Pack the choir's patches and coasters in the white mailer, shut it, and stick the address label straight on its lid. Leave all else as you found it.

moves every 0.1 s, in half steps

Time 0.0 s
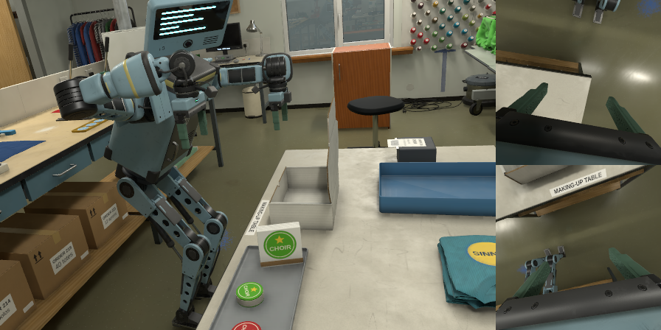C520 R450582532501600499468499405110e374543529 L515606630500600500533500594110e516569705

hold
B500499500
B501497500
B502494500
B502491500
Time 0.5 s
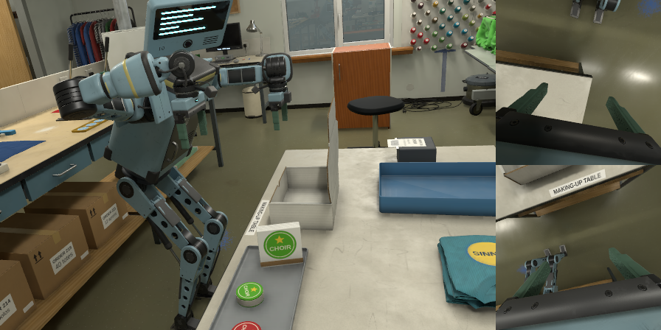C520 R449582531501600499468499405110e374543527 L515606628500600500533500594110e516569703

B503487501
B504484501
B504481501
B505479500
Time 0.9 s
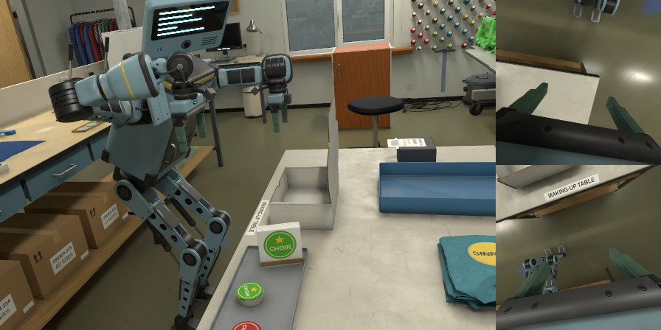C520 R449582524501600499468499405110e373543521 L515606622499600500533500595110e515569697

B506476501
B506474501
B507472501
B507470501
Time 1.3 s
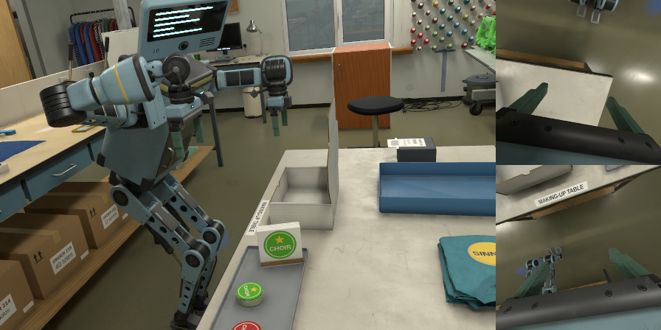C520 R448582513501600499468499405110e373543509 L514606611500600500532500595110e514569686

B508467501
B508465501
B508464501
B509463501
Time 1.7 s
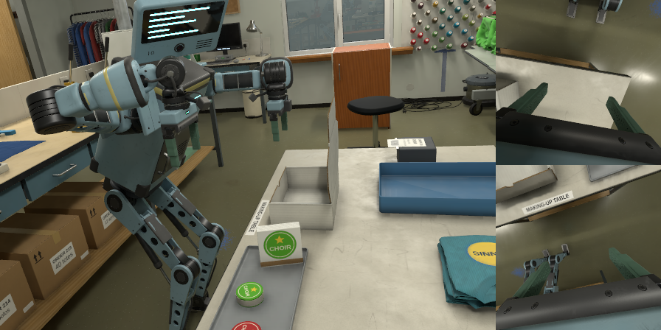C520 R447582497501600499469499405110e372543494 L512606596500600500532500595110e513569671

B509462501
B509462501
B510461502
B510460502
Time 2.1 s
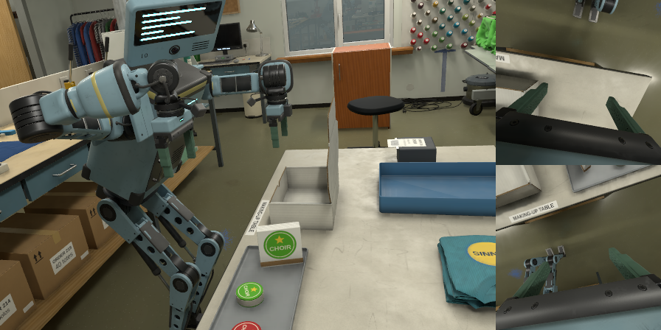C520 R446582481501600499469499405110e371543477 L511606579500600500532500595110e511569654

B509460501
B509461501
B509461501
B509462501
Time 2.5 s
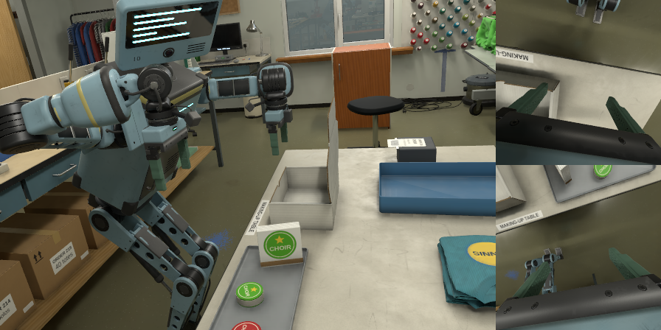C520 R445582463501600499469499405110e370543459 L510606562500600500531500595110e509569637

B509463501
B509464502
B508466502
B508467501
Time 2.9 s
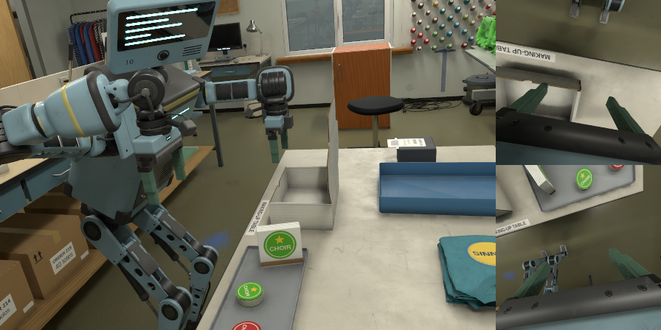C520 R445582447501600499470499405110e369543443 L509606546500600500531500595110e508569622

B507469501
B507471501
B506474501
B506476500
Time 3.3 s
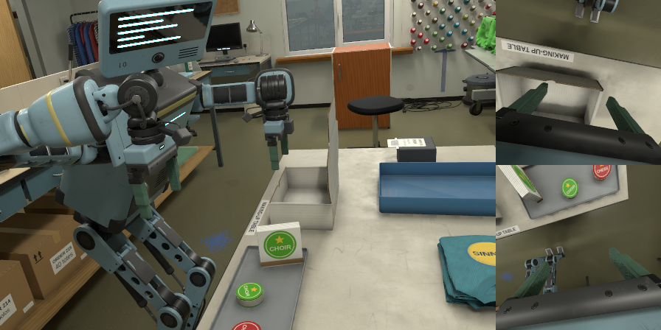C520 R444582434501600499470500405110e368543430 L508606534500600500531500595110e507569609

B505478500
B505481501
B504484501
B503487501
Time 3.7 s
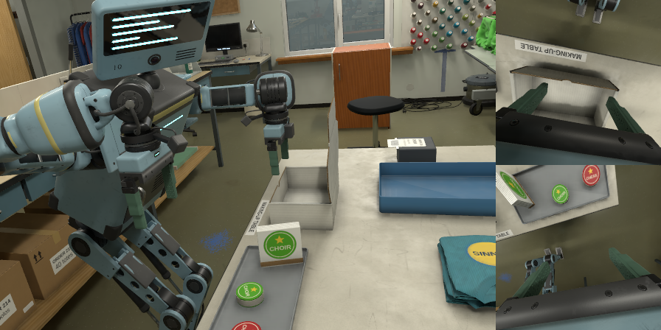C520 R444582426501600499470500405110e368543421 L507606525500600500531500595110e506569600

B502490500
B502493500
hold
hold
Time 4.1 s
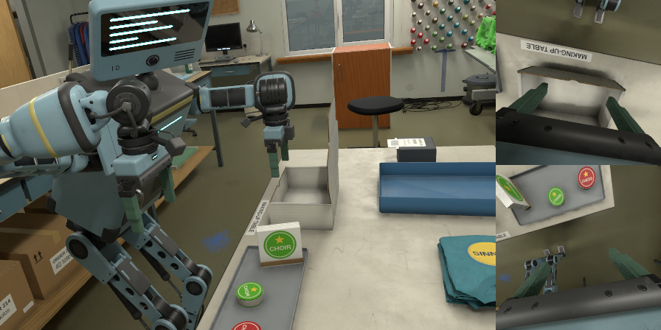C520 R444582422501600499470500405110e368543418 L507606522500600500531500595110e506569597

hold
hold
hold
hold
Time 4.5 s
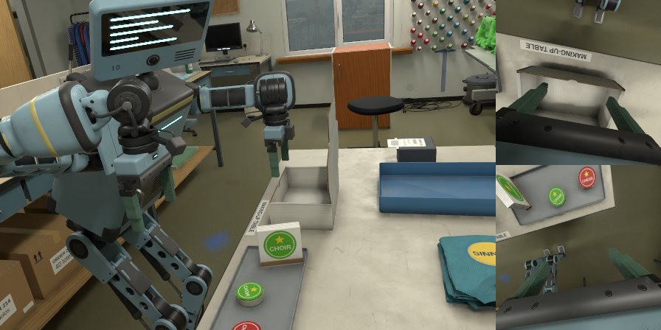C520 R444582423501600499470499405110e368543418 L507606522500600500531500595110e506569597

hold
hold
R480496499500488496500 L497492519498488504460e504486522
R461492498502476492500 L495484536496478507460e507478547
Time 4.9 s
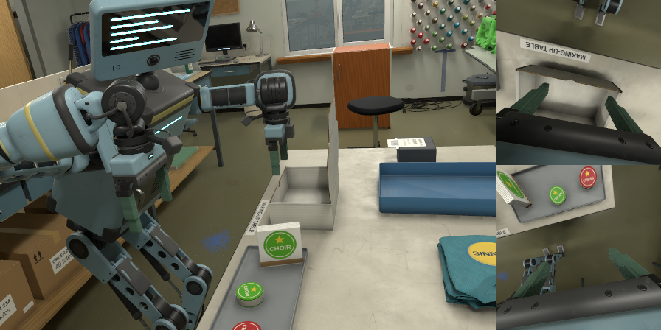C520 R441581422503600500476500403110e366546417 L507605525498600499525501597099e506568599

R461494498502476492500e486606479 L495484536496478507460e507484542
R474498498501484494500e497572489 L495492522497486505460
R487500500501490498500e500536496 L498496512498492504469
R492496503500492500500e505522496 L500496509498494504500
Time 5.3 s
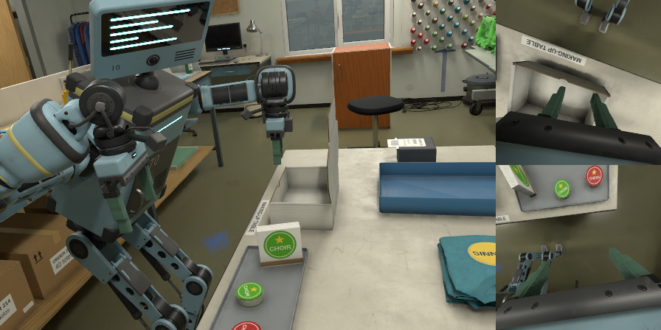C520 R436580422507600501486502401110e364562414 L506603529495600497516504599049e507566606

R492498503500492500500e496504500 L499496511500494504500
R489498499499492497500e477482509 L499494511499494502500
R488498498499492497500e468472513 L499496511499494502500
R488498501501494498500 L497496510499494502500
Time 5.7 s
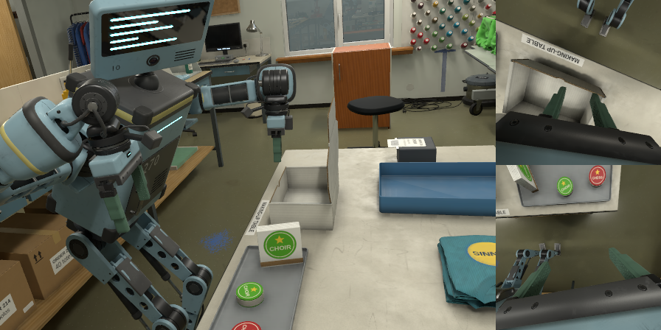C520 R433580422508600501492502400110e361560416 L506602532493600496510505599047e507567609

R490498502501494498500 L498496508499494502500
R489498499501494498500 L500496509499494502500
R488498498502492496500 L499496511498492504500
R474494498501484494500 L496490525497484505500
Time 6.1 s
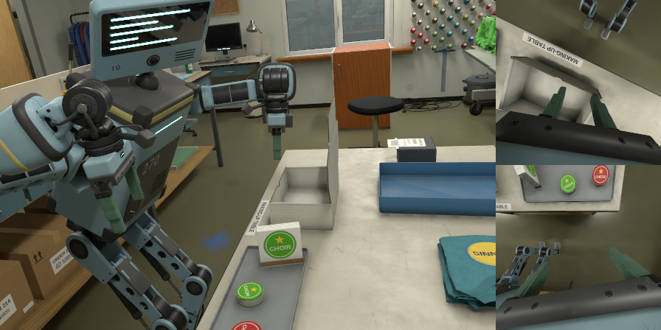C520 R431580422510599503499503400110e355555418 L505601534491599494504507600047e508567611

R454492498501472489500 L494482542495474509500
R446490499502466488500 L493476553494468512500
R448490500502464488500 L492476554494466512500
R462494500504464488500 L496478552494466512500
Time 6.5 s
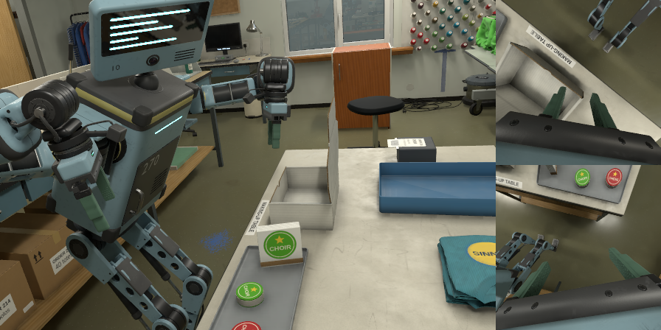C520 R420578422518598508524503403110e340550428 L504596545486598486480510597047e507567624

R473496500504464488500 L496478550495466513500
R490500502506464488500 L494478551495466513500
R505506507508464489500 L494478551494466511500
R536516512510464489500 L496476552494466511500
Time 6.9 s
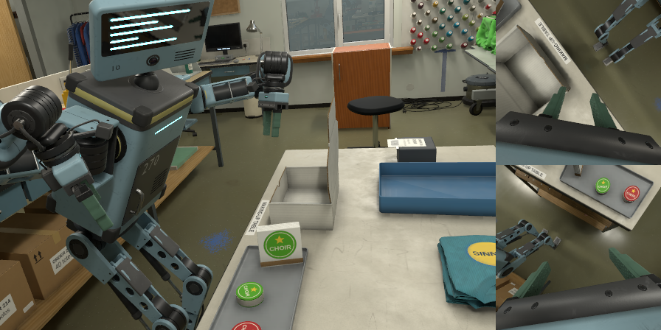C520 R419578423523596518550505413110e336553430 L503591556482596478454512588047e504568638

R564524515512466490500 L496476552494468512500
R586530518514466491500 L496478552494468512500e473496569
R594532520514466491500 L496478552495466513500e470490566
R595532520514466490500 L496476552494466512500
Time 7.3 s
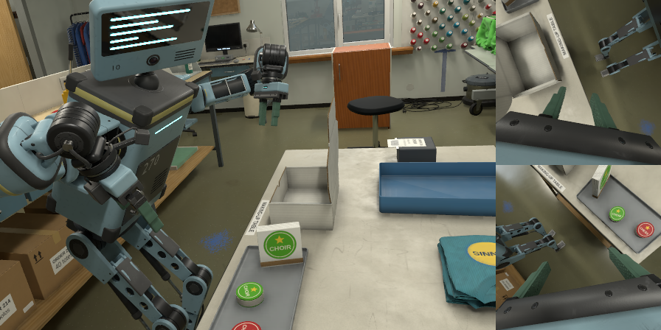C520 R437585427522591534571509430110e351559420 L501586568480593469433510573047e499567652

R596532519514466490500 L496476552494468512500
R596532519514466490500 L496478552494466512500
R596532519514468491500 L496478550494466512500
R595532520513468489500e608548484 L497476553495466513500
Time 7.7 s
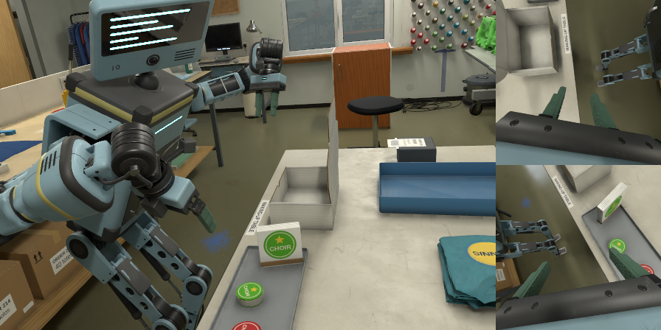C520 R458592431518585549587510451110e374571412 L500581579481589459416506553047e490567666

R595532520513466489500e609544494 L497476553494468511500
R595530518513466489500e614540503 L496476552494468511500
R595532518514466491500e620538513 L498476551494468512500
R595532518514466491500e617530523 L498484535495478509500
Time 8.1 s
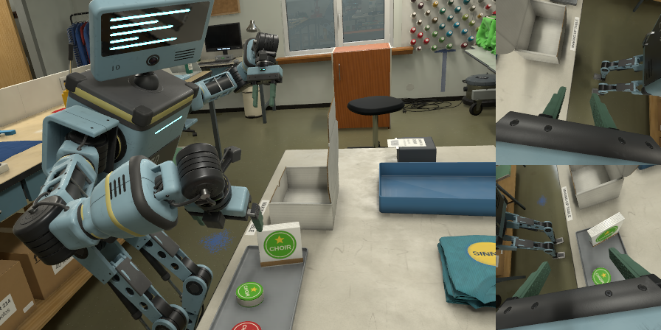C520 R479598435509578562597507477110e399580413 L500576590484586451405501531047e480566677

R593532517513468489500 L500496513
R587530514512470490500
R575526512511474492500
R556518509508480493500 L500500500
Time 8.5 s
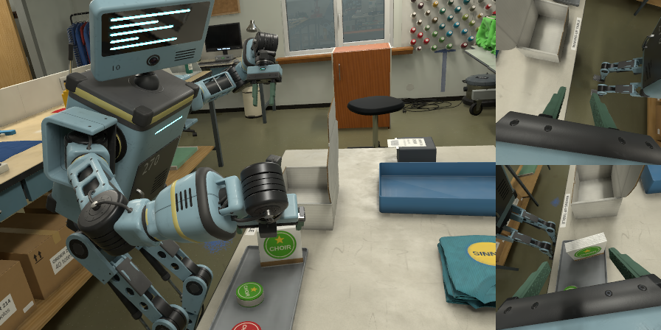C520 R497605438500571570600501499110e423583421 L500576590484586451405500530047e478566678

R533510506505488496500
R515504501
hold
hold
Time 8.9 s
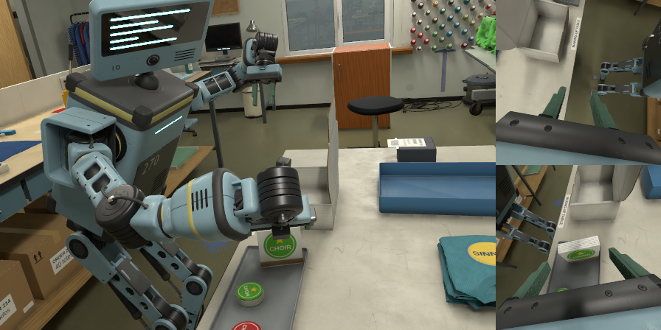C520 R500605438498570571600500503110e430583425 L500576590484586451405500530047e478566678

hold
R500524530
R500550556
R499556558500502500500
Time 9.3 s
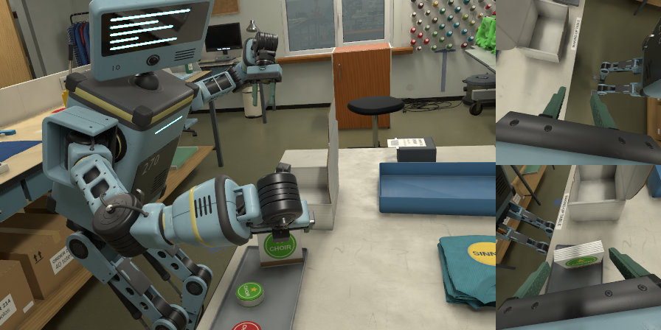C520 R500612446498571571600500502110e428587424 L500576590484586451405500530047e478566678

R498544546e482524495
R500524527
R500508509
hold
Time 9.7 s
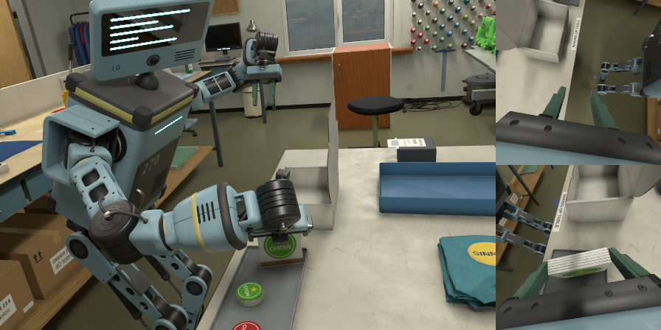C520 R500617451499571571600500501110e425591423 L500576590484586451405500530047e478566678

R500500500500500500496
hold
R500500500500500500496
hold
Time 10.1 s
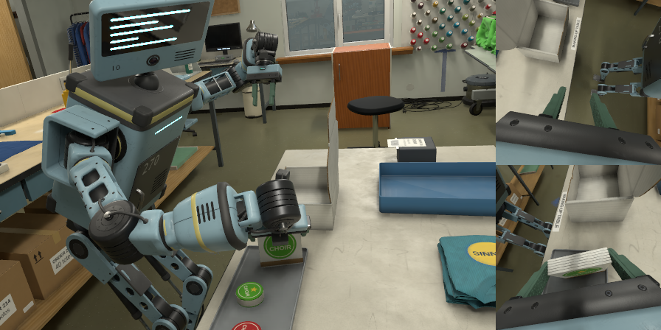C520 R500617451499571571600500501102e425591423 L500576590484586451405500530047e478566678

R500500500500500500496
hold
R500500500500500500496
hold
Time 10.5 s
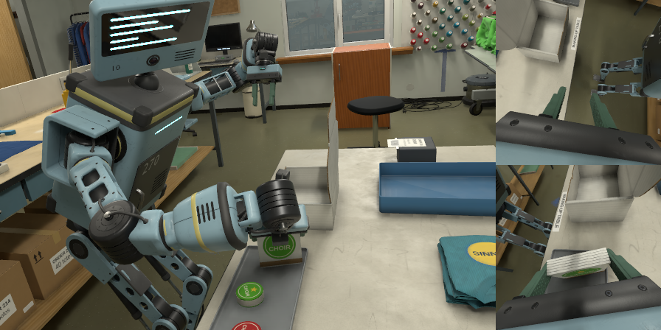C520 R500617451499571571600500501095e425591423 L500576590484586451405500530047e478566678

R500500500500500500496
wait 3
R503456504
R504418509500502500500
R508422520497512501500
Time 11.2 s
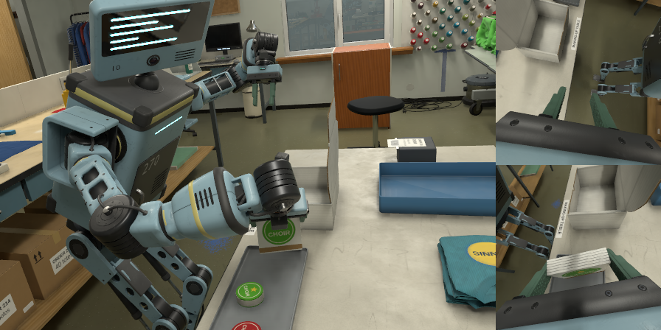C520 R500606452500571570600500500095e426587423 L500576590484586451405500530047e478566678

R512456529495522506500
R515474532495530509500
R515480535495534509500
R515484540494534508500e490490493
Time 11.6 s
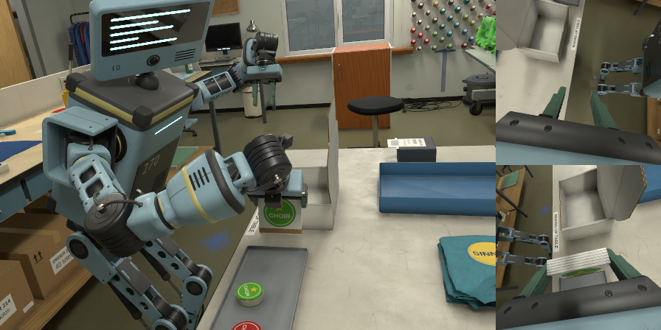C520 R503601459511574566597506477095e425586422 L500576590484586451405500530047e478566678

R517486541494534508500e494488495
R517488541493534510500e501488498
R516488542493534510500
R516488542493534510500
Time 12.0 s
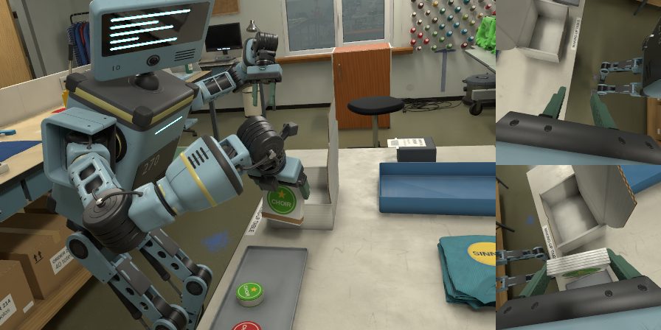C520 R507598469522579557587510452095e425583422 L500576590484586451405500530047e478566678

R515488540494534508500
R515488540494534508500
R515488540494534508500
R514490539493534510500
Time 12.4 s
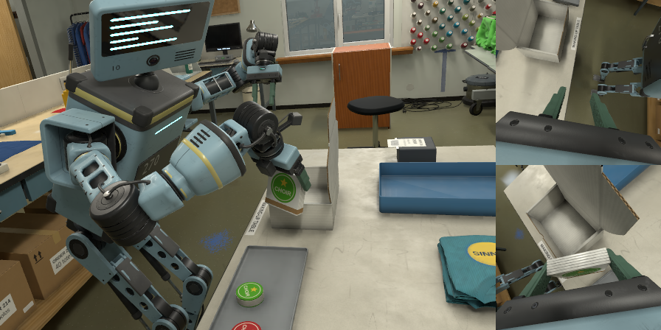C520 R511596477530583546571512431095e429580423 L500576590484586451405500530047e478566678

R514492539493534510500
R514492539493534510500
R512494538493534510500
R512494542494534508500e534472522
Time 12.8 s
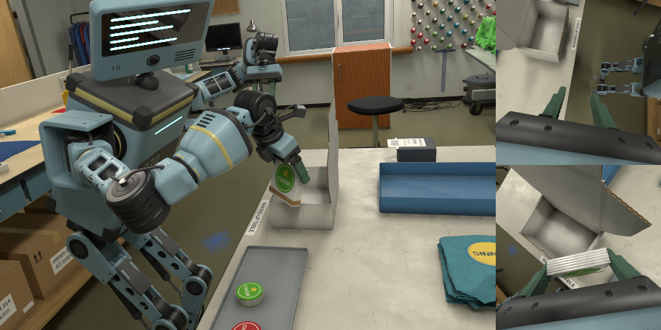C520 R514595486534588533550512415095e435577427 L500576590484586451405500530047e478566678

R514494546494534508500e541476530
R515492549493534510500e546478537
R513496552493536510500e549476544
R513498552494536508500e547476545
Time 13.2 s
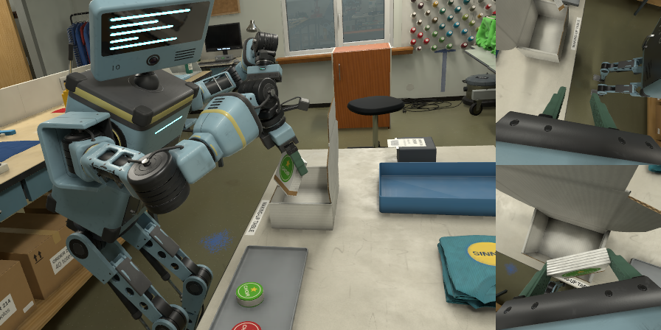C520 R516594495535591521529511405095e445571435 L500576590484586451405500530047e478566678

R513498549494534508500
R511500548493534510500
R510500546493534510500
R509502543493534510500
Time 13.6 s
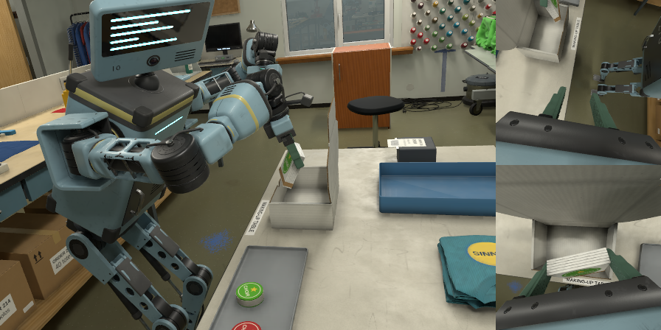C520 R519594507531595506499506400095e454567446 L500576590484586451405500530047e478566678

R508502540494534508500
R506502537494534508500
R506504537494532508500
R511510548495520504500
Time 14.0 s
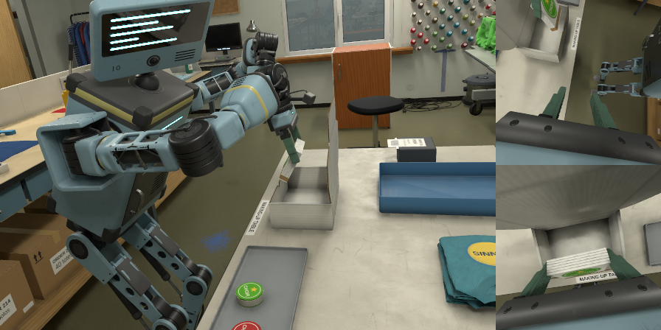C520 R521595515525597494475501403095e461564459 L500576590484586451405500530047e478566678

R516516560
R513514552
R507508533e508496524
R503504515
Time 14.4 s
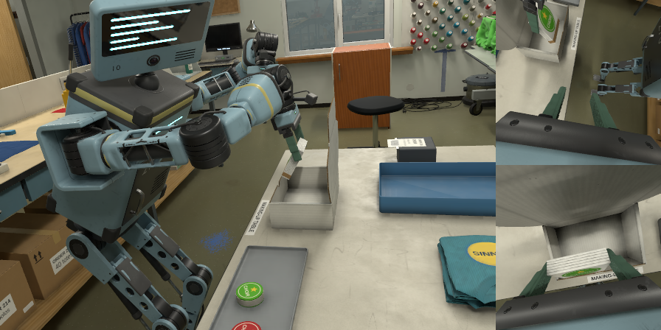C520 R523598525525596493474500403095e465564468 L500576590484586451405500530047e478566678

hold
hold
hold
R498540499
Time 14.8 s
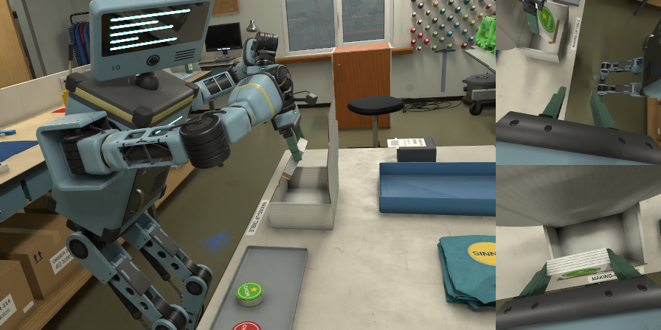C520 R523599525526596494474500403095e465564469 L500576590484586451405500530047e478566678

R497580496
R498592495
R503576495500502500500
R512558495
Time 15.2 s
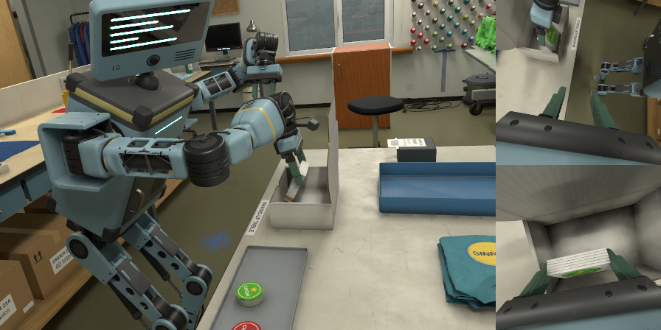C520 R524617524525597493474500404095e465574467 L500576590484586451405500530047e478566678

R524540492
R533532493e502510510
R534538491e504508513
R531544492
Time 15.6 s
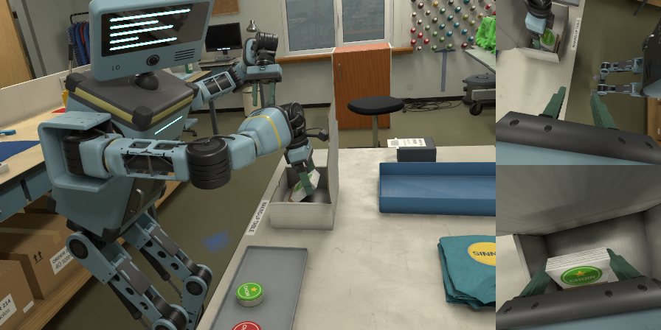C520 R531625522525597493473500404095e465577469 L500576590484586451405500530047e478566678

R527546492
R521540495
R513536496500500500515
R508522497
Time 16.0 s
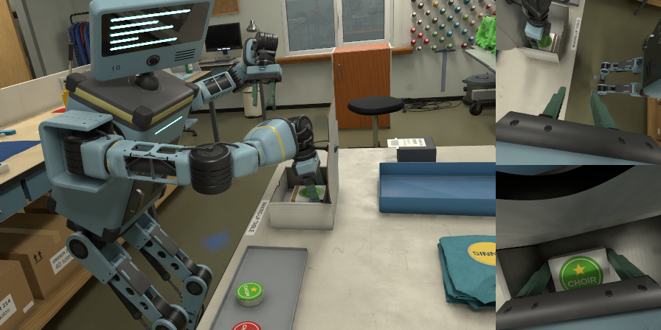C520 R535633521525597494473500404107e466581471 L500576590484586451405500530047e478566678

R503508499
hold
hold
hold
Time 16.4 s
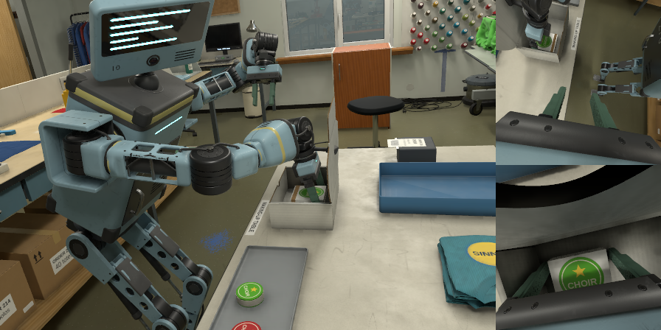C520 R535634521525597493473500404110e466582472 L500576590484586451405500530047e478566678

R490456502
R482410504
R478390507e501440489
R474400502500500500496
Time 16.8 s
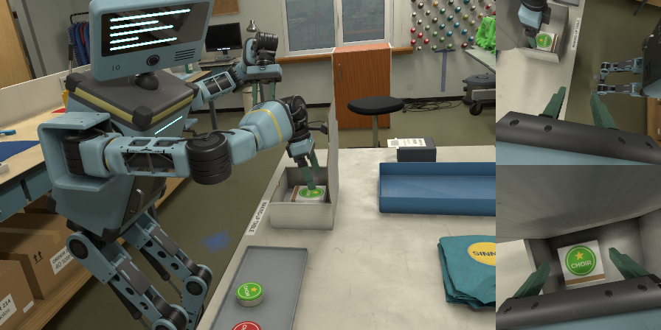C520 R531615522525596494474501404110e466574470 L500576590484586451405500530047e478566678

R466422475498500499500
R459454445498500499496
R456482420499500497496
R452502407499500497496e453506408
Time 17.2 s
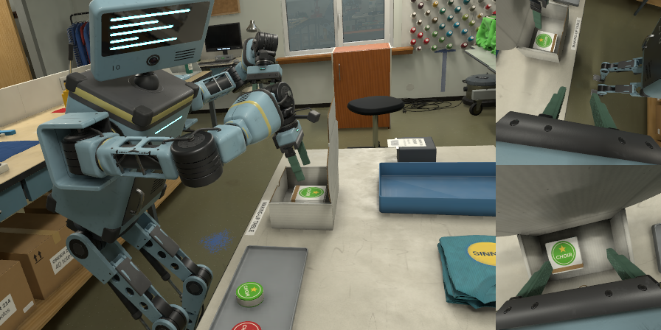C520 R522607509528596493474500404100e461570457 L500576590484586451405500530047e478566678

R451512404499500497496e444508408
R452512405500500496496e436510410
R452512405500500496496
R451514404499500497496
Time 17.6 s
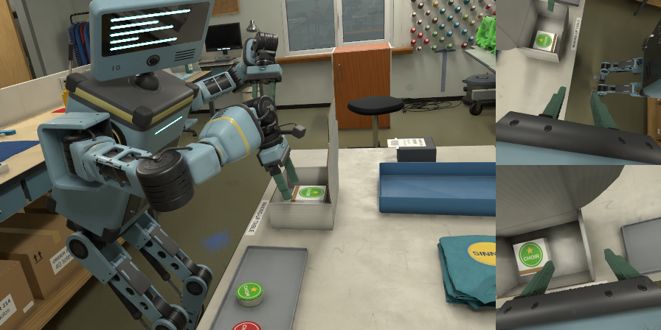C520 R511609489531595492474501404092e447572438 L500576590484586451405500530047e478566678

R452510405497500496496
R453512403497500496496
R453512403499500497496e412504440
R452512405499500497496e405500444
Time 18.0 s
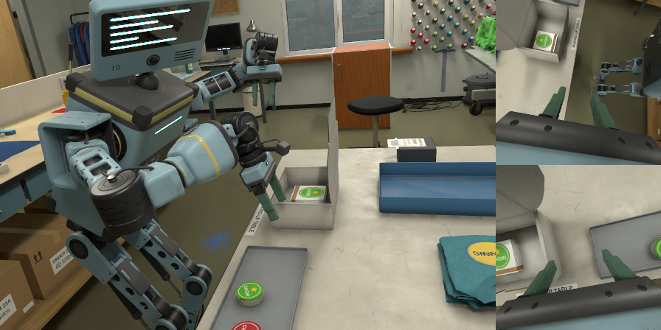C520 R501612468534594491474500403084e429574423 L500576590484586451405500530047e478566678

R451512404497500496496e403502452
R452512407498500495496e401504460
R454508406500500496496e401498469
R452512405499500497496
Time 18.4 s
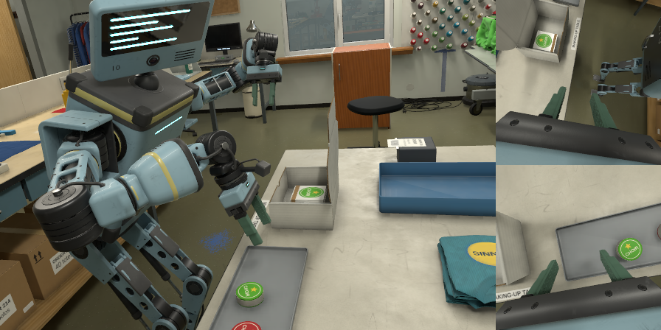C520 R491614447537592490474500403076e408575414 L500576590485586451405500530047e478566678

R452512405498500495496
R453514408500500496496
R459508415499502497500
R464508427499502497500
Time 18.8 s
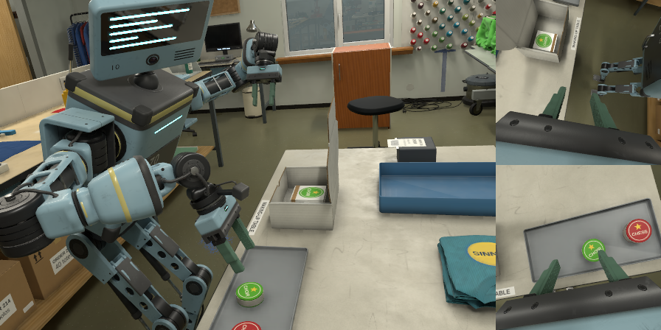C520 R481616428540591489474500404072e388574411 L500576590484586451405500530047e478566678

R474506450499500497500
R485502468
R494502486
hold
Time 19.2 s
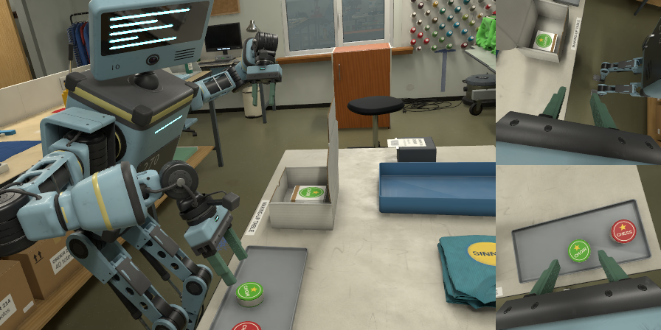C520 R478617422541591489474500403072e381573411 L500576590484586451405500530047e478566678

hold
hold
hold
R513536498
R522570496
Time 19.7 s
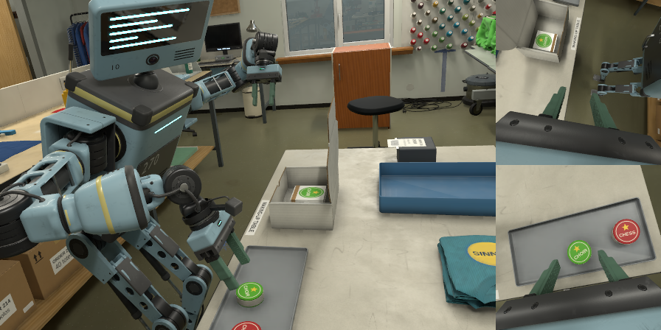C520 R480622422541591489474500403072e382573411 L500576590485586451405500530047e478566678

R526576493
R522558493
R513530496
hold
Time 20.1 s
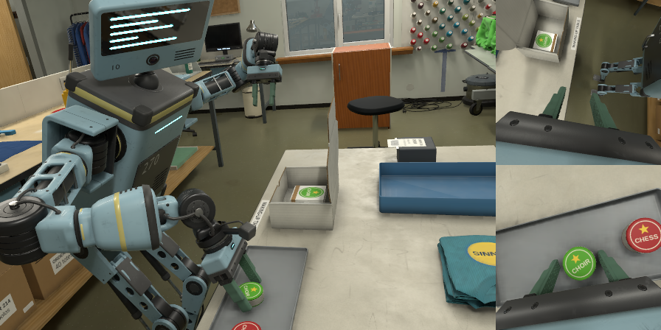C520 R484632420541591489474500403072e386577411 L500576590484586451405500530047e478566678

R500500500
R500500500500500500495
hold
R500500500500500500495
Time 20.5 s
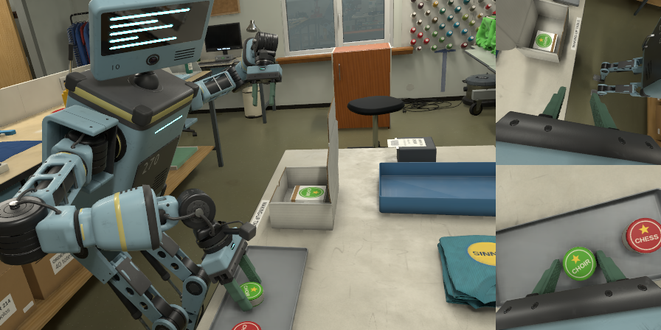C520 R484632420541591489474500403067e386577411 L500576590484586451405500530047e478566678

hold
R500500500500500500495
hold
R500500500500500500495
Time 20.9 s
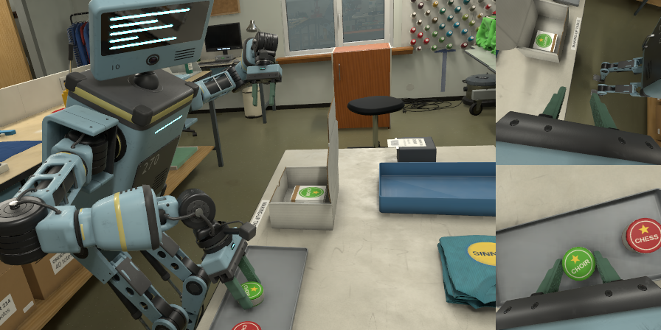C520 R484632420541591489474500403055e386577411 L500576590484586451405500530047e478566678

hold
R500500500500500500495
hold
R500500500500500500495
R500500500500500500504
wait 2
R500456500
R503414506e505476498
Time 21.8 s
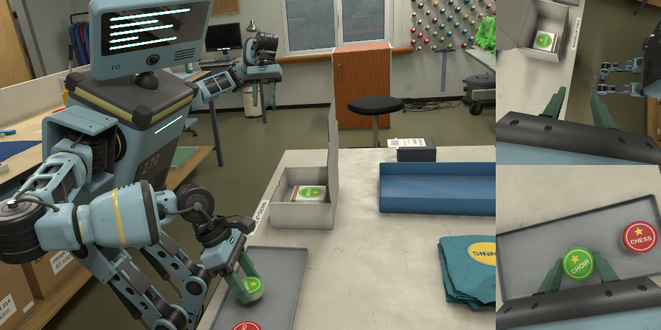C520 R484626420541591489474500404055e386577411 L500576590484586451405500530047e478566678

R513410532500502500500
R526432559
R536460578500504500500
R541478589500506500500
